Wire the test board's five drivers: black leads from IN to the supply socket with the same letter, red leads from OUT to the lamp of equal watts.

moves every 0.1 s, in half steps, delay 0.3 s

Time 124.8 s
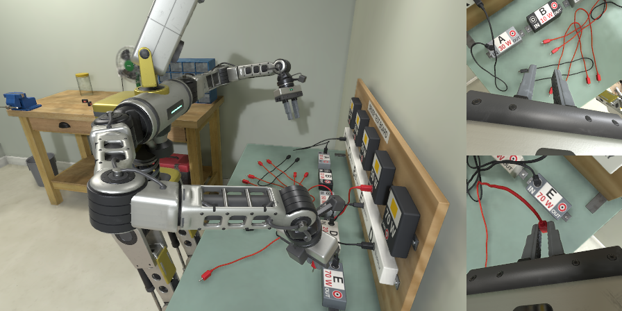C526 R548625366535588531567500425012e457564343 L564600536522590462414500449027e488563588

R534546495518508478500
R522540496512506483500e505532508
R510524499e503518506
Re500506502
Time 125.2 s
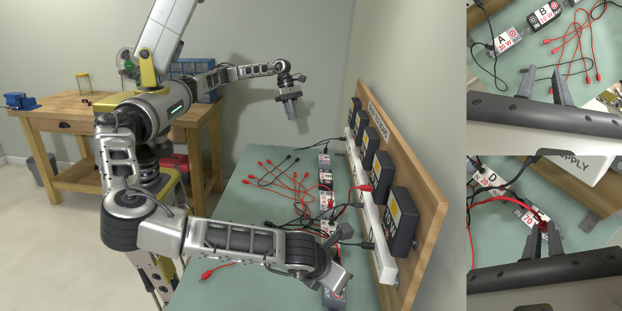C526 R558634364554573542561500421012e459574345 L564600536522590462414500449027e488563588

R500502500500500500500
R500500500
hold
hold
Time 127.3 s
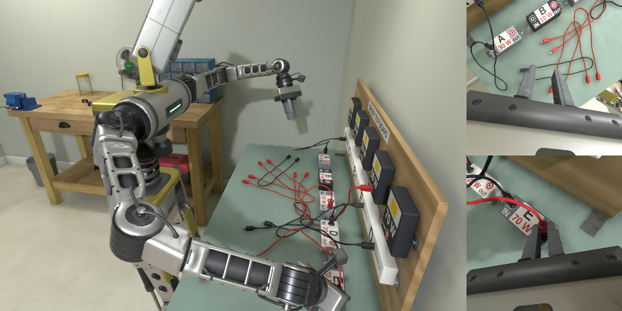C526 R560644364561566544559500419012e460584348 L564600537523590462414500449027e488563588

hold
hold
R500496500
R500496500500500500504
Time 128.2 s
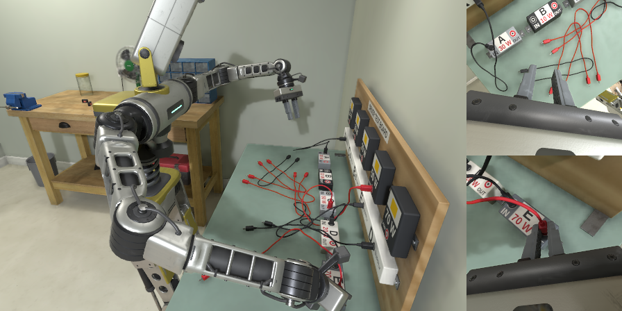C526 R560644364559568543559500419024e461581347 L564600536522590462414500449027e488563588

R461450476
R447442475495498509500
R442446482488496519503
R441454490483496526500
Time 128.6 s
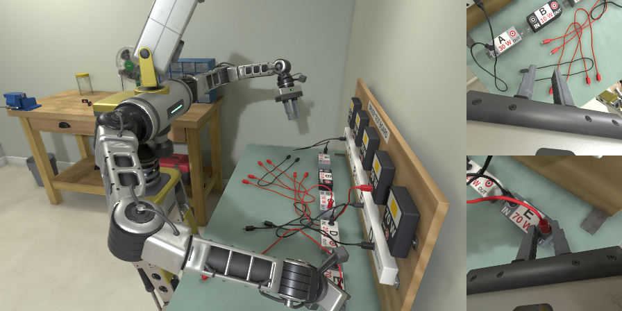C526 R557641363559569543559500419024e455578344 L564600536522590462414500449027e488563588

R441462498479496528500
R443468508477494529500
R441474516477494529500e491464495
R442480524477496531500
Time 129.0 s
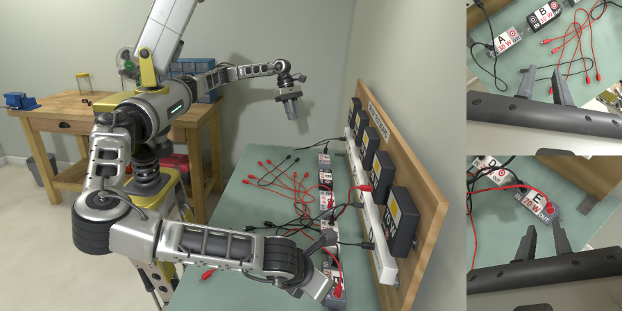C526 R546631359550578538561500420027e449571341 L564600536522590462414500449027e488563588

R443482530477496531500
R443488534477494529500
R443492534477494529500
R441496536477496529500
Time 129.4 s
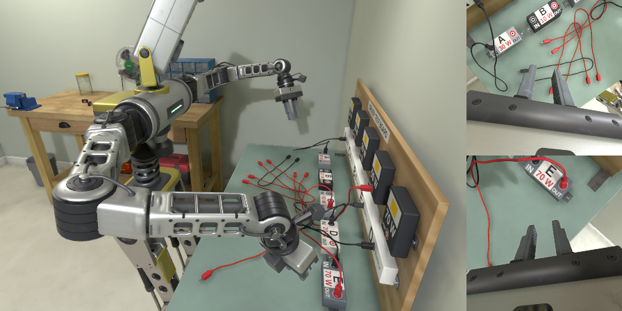C526 R534625362530592524563500422027e446563340 L564600536522590462414500449027e488563588

R441498536475496527500
R443502536475494527500e531484511
R443506536477494529500e542484516
R443510536477496529500
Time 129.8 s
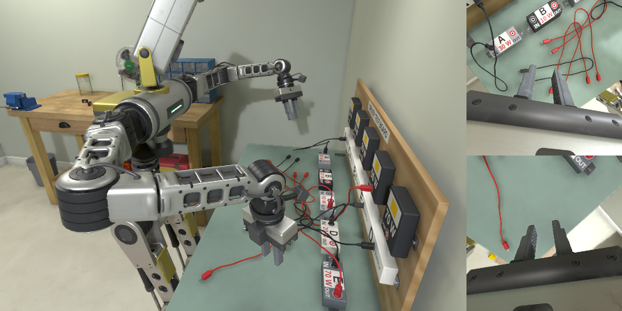C526 R519622371506600505566500425027e450559341 L564600536522590462414500449027e488563588

R443514536475496527500
R443518536475496527500
R445520534477496527500
R447524532477496527500
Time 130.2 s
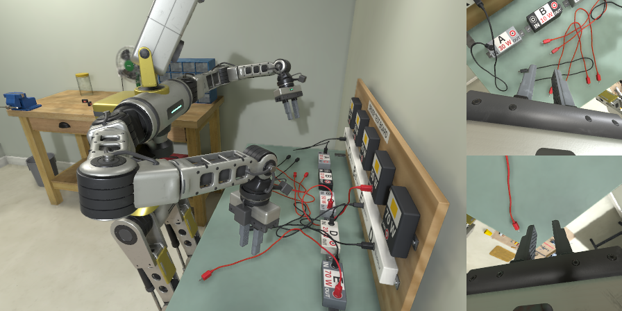C526 R508624378488599488568500427027e456557343 L564600537522590462414500449027e488563588

R449530529475496527500
R455540527474496525500e567518547
R462546520476496525500
R473546513480496520500
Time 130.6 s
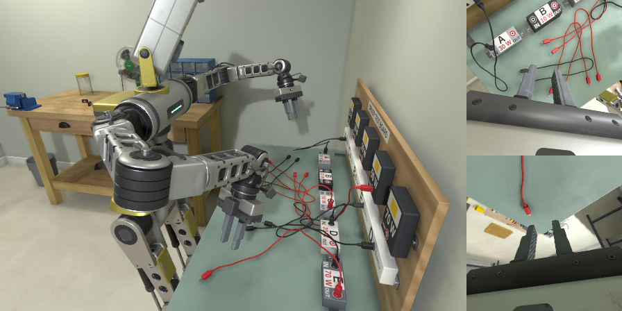C526 R495629386468589467571500430027e472559351 L564600536522590462414500449027e488563588

R484540506487498513500
R494524501494498505500
hold
R500500500500500500500
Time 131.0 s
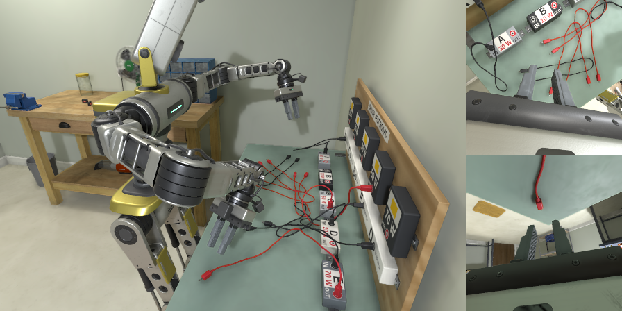C526 R488637390456577453573500432027e481564358 L564600536522590462414500449027e488563588

hold
R498504498
R486526483500502500500
R473550471500506500500
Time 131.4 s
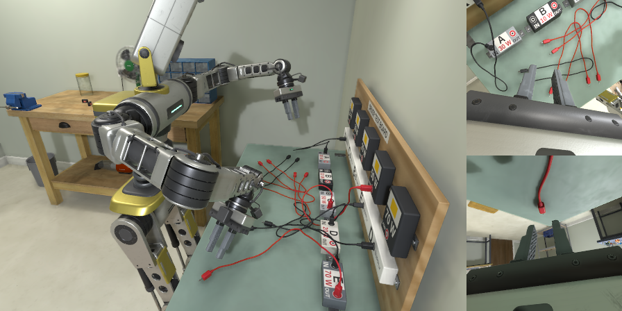C526 R487640390455574450574500432027e483566360 L564600536522590462414500449027e488563588

R475554474
R484544486
R493528495
R498516498
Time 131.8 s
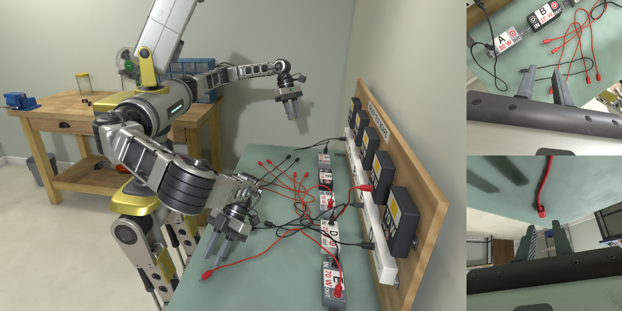C526 R484646387454574451572500431027e480569358 L564600537522590462414500449027e488563588

R500508498
hold
hold
R500500500500500500473
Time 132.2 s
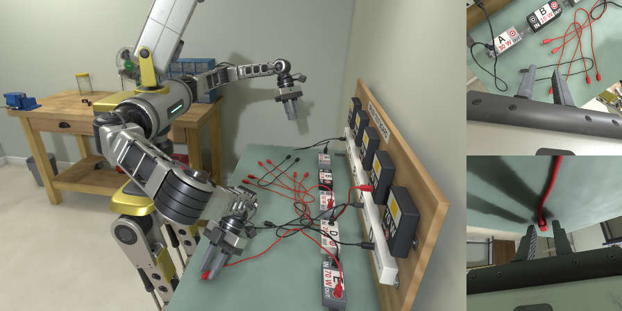C526 R482653385453574452572500430027e479573358 L564600537522590462414500449027e488563588

hold
hold
hold
hold
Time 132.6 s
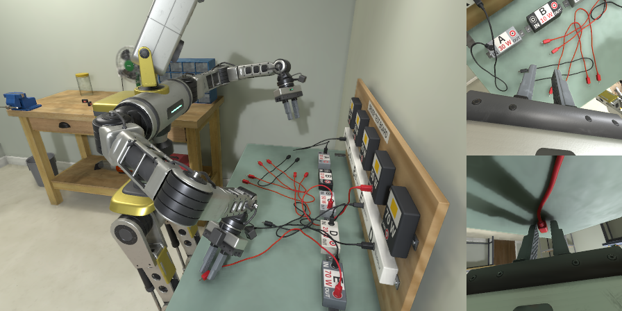C526 R482653384453574452572500430012e479573358 L564600536522590462414500449027e488563588

hold
R502472500500492500500
R506444499500482500500
R512432499500472500500
R516434496500466502500e504454500
R523434494500464502500e502454502
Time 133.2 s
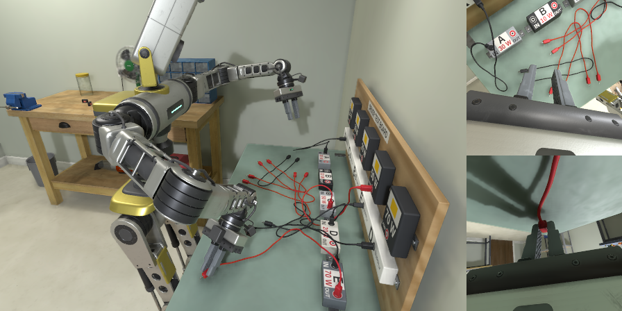C526 R482649384456574450575500434012e479572357 L564600536522590462414500449027e488563588

R527436493500464500500e500456504
R531440493498464500500
R535442490498464500500e499446506
R541444490500464500500e495436507
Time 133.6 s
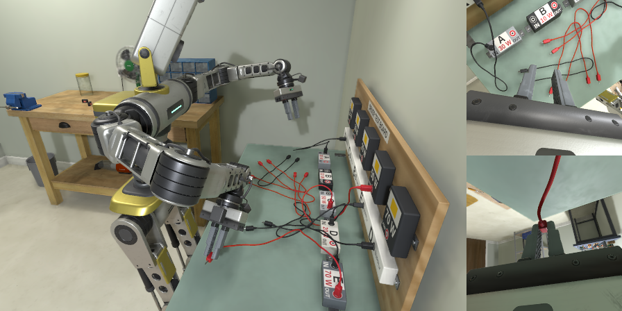C526 R487635383469574440589500455012e479562357 L564600536522590462414500449027e488563588

R543446490500464500500e488446501
R545450489500462500500e484460498
R549452489500462500500
R551452489500464500500
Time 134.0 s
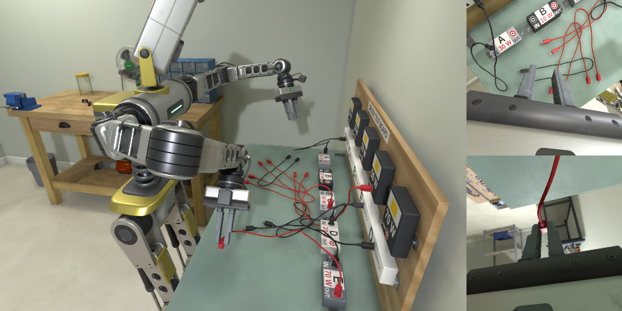C526 R495622381487574434598500481012e478550357 L564600536522590462414500449027e488563588

R551454489500464500500
R553458489498464500500
R557462486498464498500
R559464486500462498500
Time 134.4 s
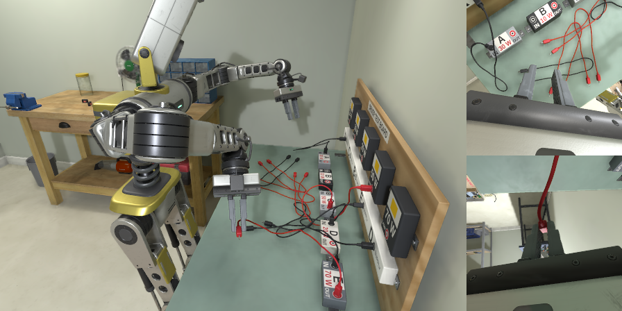C526 R506611379506574433600500509012e474542356 L564600536522590462414500449027e488563588

R561468486500462500500
R563472485500464500500
R565476485500464500500
R567482485500462500500
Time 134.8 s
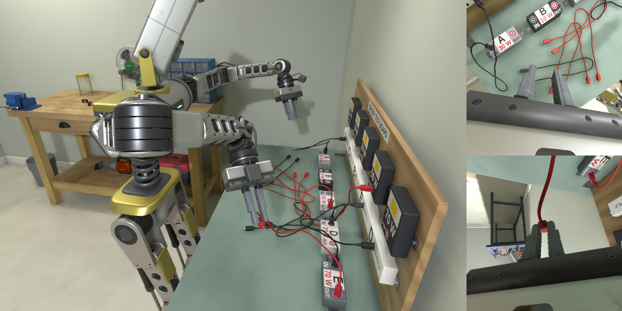C526 R518603376525574437593500536012e468538354 L564600536522590462414500449027e488563588

R567488485500462500500
R567494485500462498500
R567500485500464498500
R567502485500464500500
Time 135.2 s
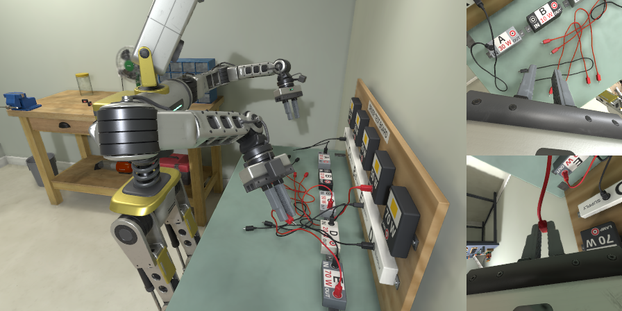C526 R532598373541574446580501561012e464538351 L564600536522590462414500449027e488563588

R567502485500462500500
R567504487500462500500
R567506487500462498500
R567508487500464498500
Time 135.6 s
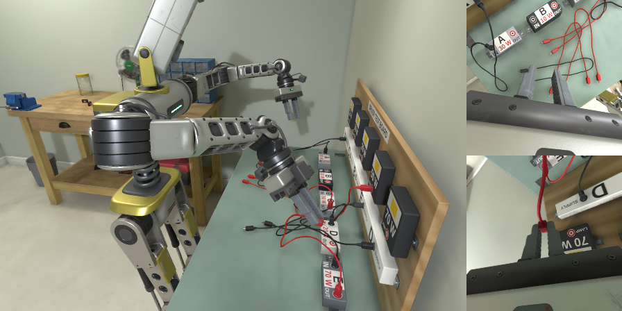C526 R547598369554574459560501580012e462541349 L564600536522590462414500449027e488563588

R563510485500466500500e515506507
R555510488500472500500
R543506492502480500500
R524504496
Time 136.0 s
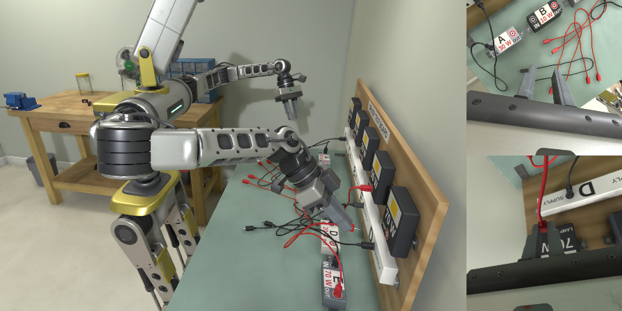C526 R562599366563573475536501593012e463544348 L564600536522590462414500449027e488563588

hold
R500500502500500498500
hold
hold
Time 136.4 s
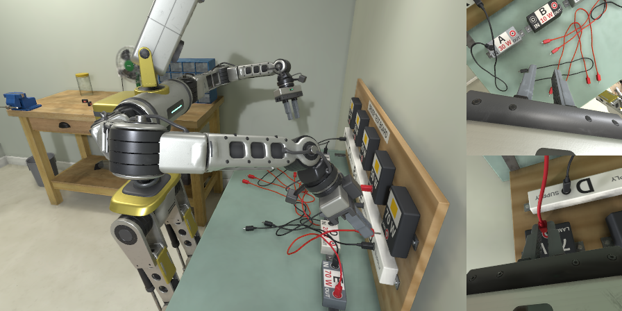C526 R570600364566574484524500597012e466546350 L564600536522590462414500449027e488563588

hold
hold
hold
hold
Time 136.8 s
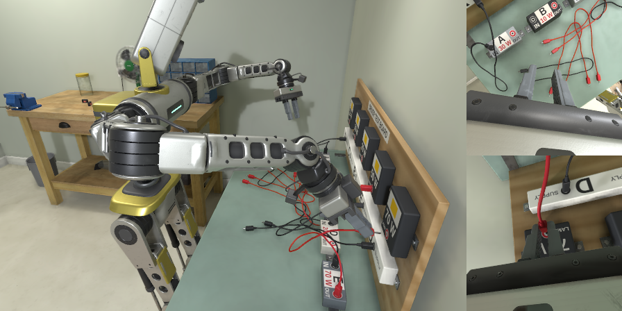C526 R570600364566573484524500597012e466546350 L564600536522590462414500449027e488563588

hold
hold
R506500497
R510500497
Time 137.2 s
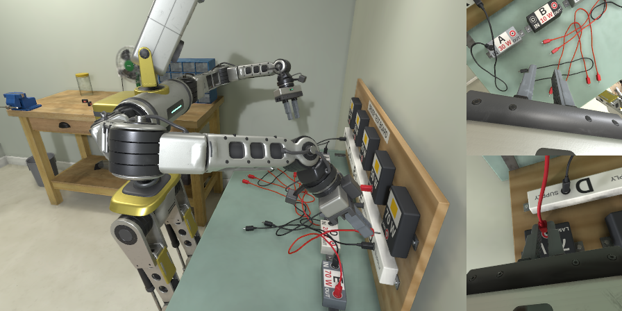C526 R570600364566573484524500597012e466546350 L564600536522590462414500449027e488563588

R512500497
R512500497
R510500499
R512500499
R520500496
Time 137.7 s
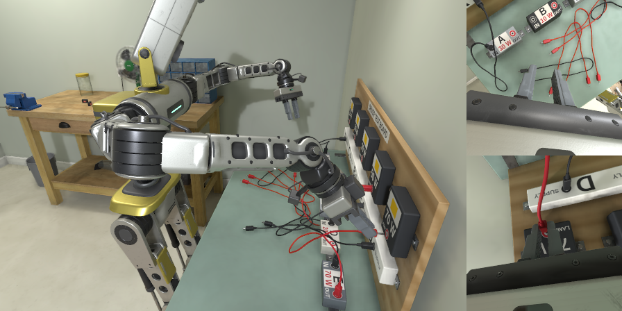C526 R571600363566573484524500597012e468546351 L564600536522590462414500449027e488563588

R529502491
R527502493
R523502494
R525502491
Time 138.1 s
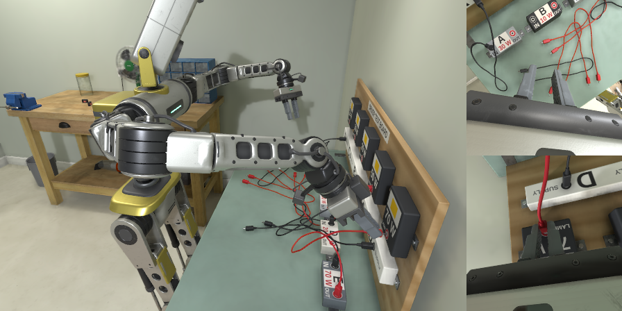C526 R574600363566573484524500597012e470546352 L564600537522590462414500449027e488563588

R523502492
R510502495
R498502498
R496502500
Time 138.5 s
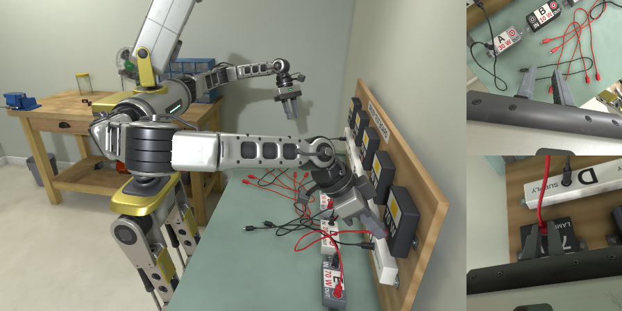C526 R576600363565574484524500597012e472547353 L563599537523590462414501449027e488563588

hold
hold
hold
hold
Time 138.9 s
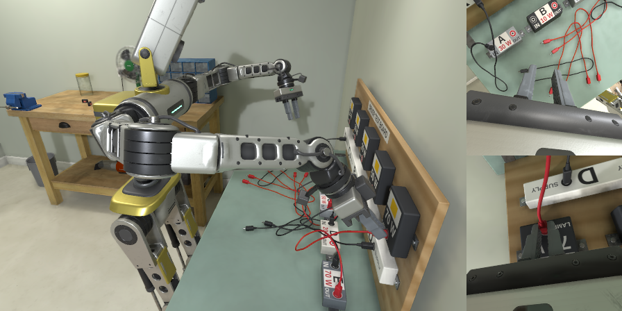C526 R576600363566573484524500597012e471547352 L565600536522590462414500449027e488563588

hold
R502502500500500500504
R506502497500500502512
hold
R498496500
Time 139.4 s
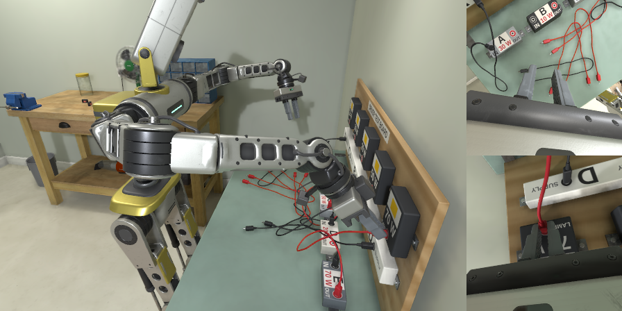C526 R576600363567573484524500597012e470547352 L564600536522590462414500449027e488563588

R475480511
R456464519500502500500e466474485
R458468520502516504500
R472480519503530508503
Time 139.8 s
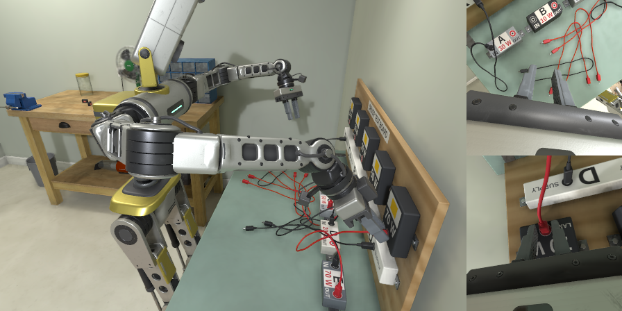C526 R576600362566573484524500597024e471547353 L564600536522590462414500449027e488563588

R482488518505534510500
R482490518505536510500
R480492518505536508500
R480492522507534507500
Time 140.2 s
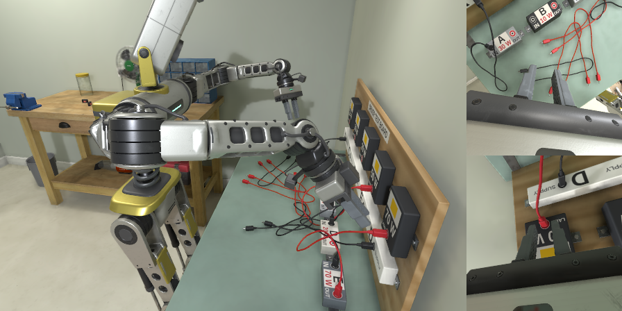C526 R568594367562575477535500594027e468542352 L564600536522590462414500449027e488563588

R482494524509534507500
R484496524509536507500e525482532
R482498524507536507500
R482498524507534507500
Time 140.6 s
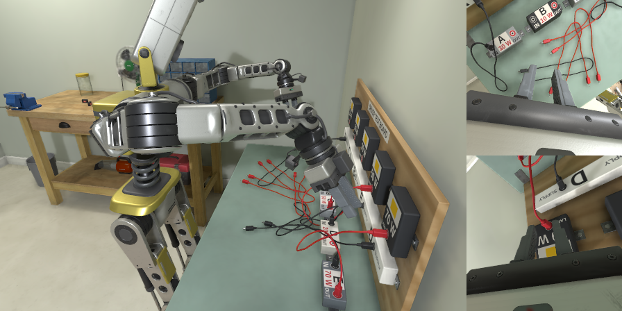C526 R563592371550580466558498581027e473538357 L564600536522590462414500449027e488563588

R485500526509534505500
R485502526508534503500
R485502526508534503500
R485502526508536503500
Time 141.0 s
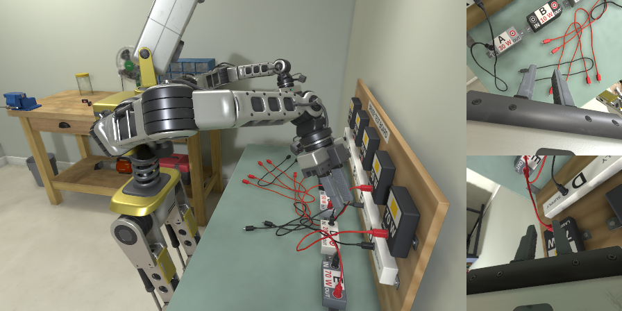C526 R560591376535584459578497563027e478535363 L564600537522590462414500449027e488563588

R487504528508536503500
R487504529508534501500e519498524
R487506529508534501500e514496523
R485506528508534501500e514498523
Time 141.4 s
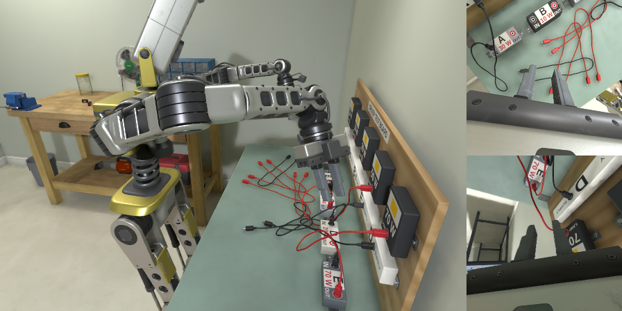C526 R556592383520588457593496536027e484535370 L564600536522590462414500449027e488563588

R485508528508536501500
R487508528508536499500
R487508529506534499500
R487510528506534499500
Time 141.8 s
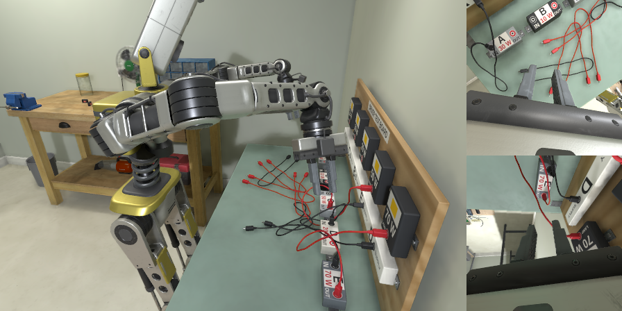C526 R553593388510591459599495513027e486534374 L564600536522590462414500449027e488563588

R485512530506536497500
R485514530506536497500
R487514529506536497500
R487516529504536500500e510502517
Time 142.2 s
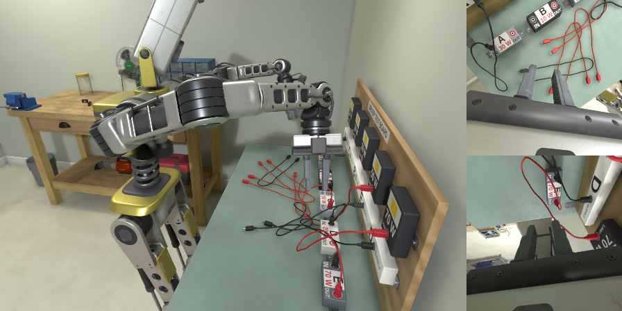C526 R550595395500593462599494486027e489536378 L564600536522590462414500449027e488563588

R485518528502536500500
R487518528502536498500
R487518528504536498500
R487520529502536498500
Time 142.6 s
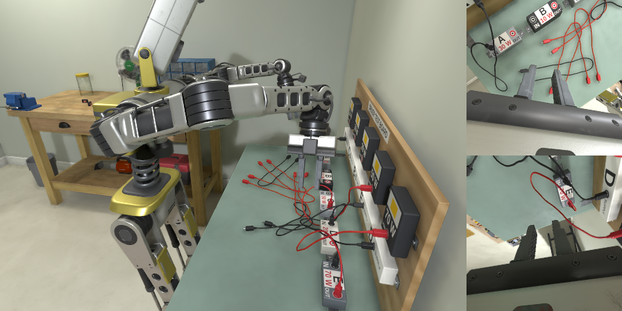C526 R547598402490594467590494456027e492537381 L564600536522590462414500449027e488563588

R487522529500536500500
R487524529502536500500
R487524528502536500500
R487526528500536502500e510510515
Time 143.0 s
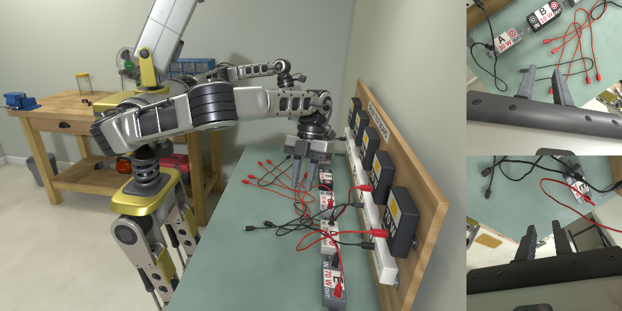C526 R544603408484595472574493433027e494540384 L564600536522590462414500449027e488563588

R487528528498536502500
R487528528500534502500
R487530526500534504500
R489530525500536504500
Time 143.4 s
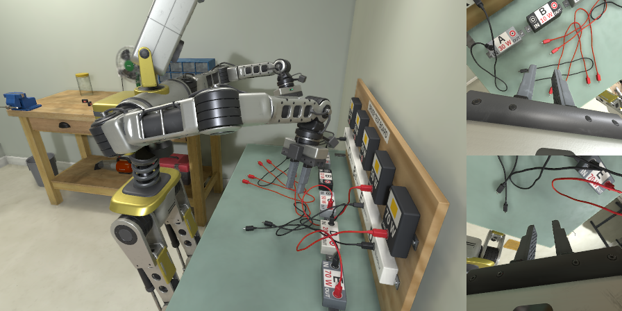C526 R541608414477595478556494417027e496542386 L564600536522590462414500449027e488563588

R489532527501536506500
R487532528501536506500
R487534526501536506500e507518507
R488530523501532506500
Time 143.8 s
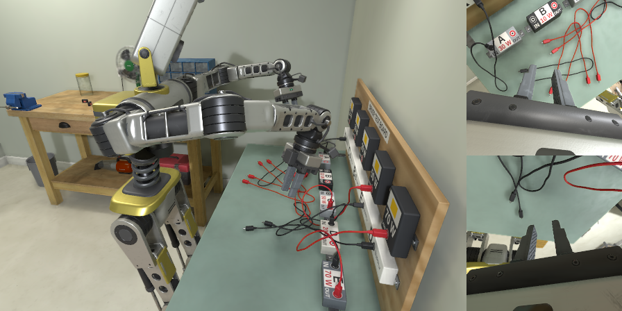C526 R538615420468594486528495404027e498548388 L564600536522590462414500449027e488563588

R493518515500520504500
R498506504
hold
hold
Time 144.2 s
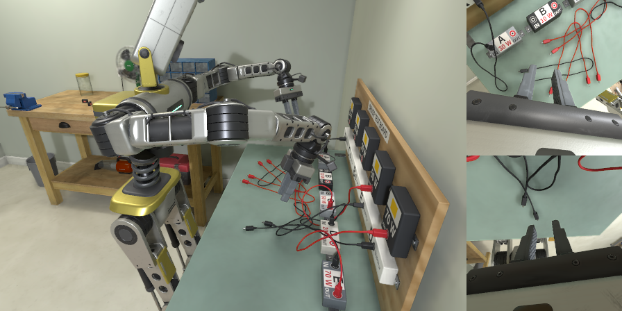C526 R536621425462592494506496400027e500551389 L564600536522590462414500449027e488563588

R495516511502514504500
R490532521503530508500
R490538521503534510500
R488538521505534510500
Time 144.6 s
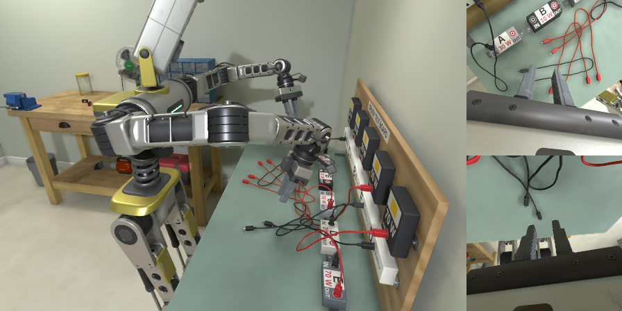C526 R535622426461592496501496400027e500553389 L564600536522590462414500449027e488563588

R490540519505536508500
R492542517505534508500
R493542513505528508500e499528492
R495536507505520506500e497518494
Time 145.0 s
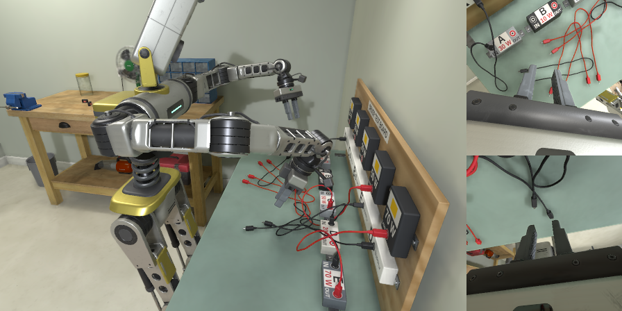C526 R533630431456589508479498402027e500558389 L564600537522590462414500449027e488563588

R496522502502512502500e500510496
hold
hold
hold
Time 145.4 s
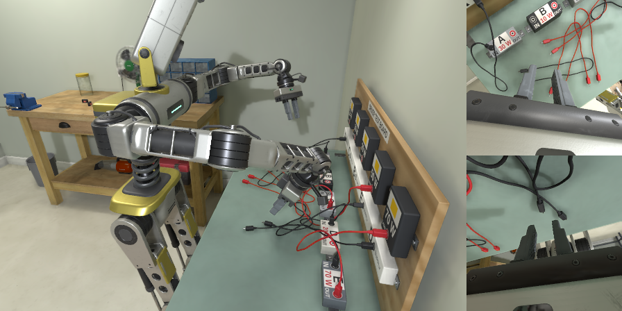C526 R532639433454586521457500410027e500565387 L564600536522590462414500449027e488563588

R496514502505502510500
R492528503510506519500
R488534503513508525500
R490532505512506523500
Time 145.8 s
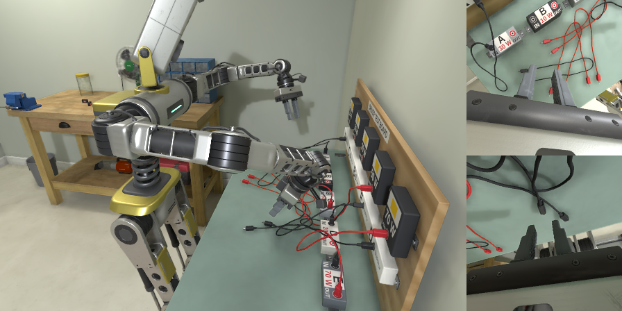C526 R532640434454586522456500410027e500565387 L564600536522590462414500449027e488563588

R489536507507504513500
R489538507
R492530503
R496518500
